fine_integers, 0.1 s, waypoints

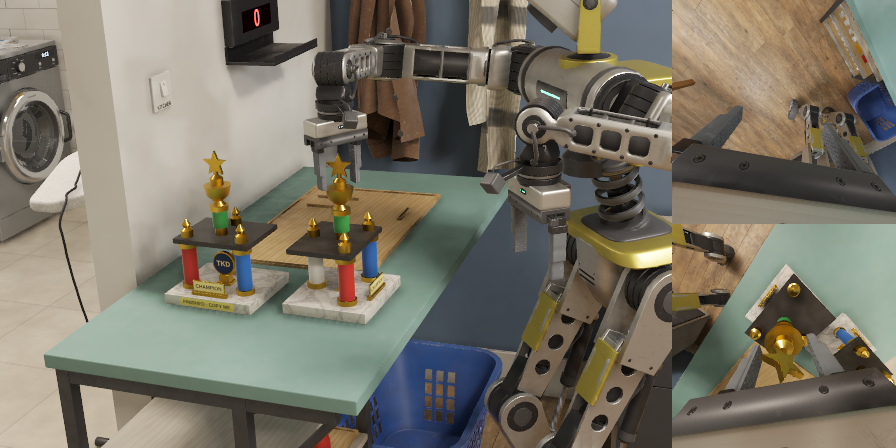R 492 -101 246, -1 0 -100, 96 29 -1, 62. L 308 350 229, 0 0 -100, 0 -100 0, 110. Base. Camera 937 1616 793, -23 -91 -34, -96 26 -5
49164,-10056,24583,-18645,-25234,105,6208,30771,35049,22917,31401,7,-5,11000,0,0,0

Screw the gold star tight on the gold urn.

49191,-10111,24635,-8093,-30314,39,6207,30832,35124,22866,31400,7,-4,11000,-32,11,6
